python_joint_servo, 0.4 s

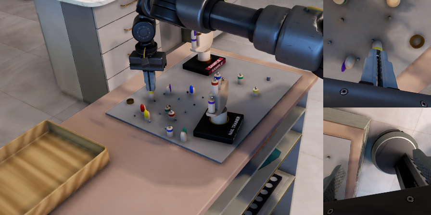R joints 132 34 -110 131 -70 29 -131, 400 -221 260, 0 0 -100, -68 -73 0, 110. L joints 98 25 -126 54 -67 24 75, 655 373 61, 0 0 -100, 72 70 0, 5. Torso joints 742. Camera -331 851 708, 74 -38 -56, -51 -86 -8
right.servo_j([2.306, 0.597, -1.925, 2.295, -1.227, 0.500, -2.288])
right.gripper.move(0.110)
left.servo_j([1.712, 0.442, -2.196, 0.940, -1.175, 0.427, 1.313])
left.gripper.move(0.005)
torso.move(0.742)

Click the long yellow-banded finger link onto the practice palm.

right.servo_j([2.307, 0.597, -1.924, 2.297, -1.227, 0.500, -2.286])
left.servo_j([1.761, 0.459, -2.182, 0.985, -1.215, 0.426, 1.320])
left.gripper.move(0.000)
